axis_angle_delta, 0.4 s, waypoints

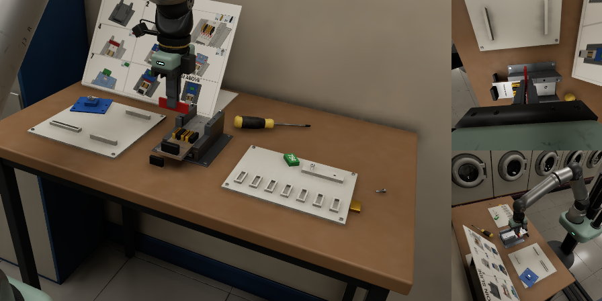R 616 5 105, 0 0 -100, 100 0 0, 4. Camera -150 -404 513, 80 29 -52, 38 -92 7

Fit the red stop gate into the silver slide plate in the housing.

position: 1.4 -4.8 -1.4; rotation: -0.75 -0.66 0.04 0.4; gripper: 0.0
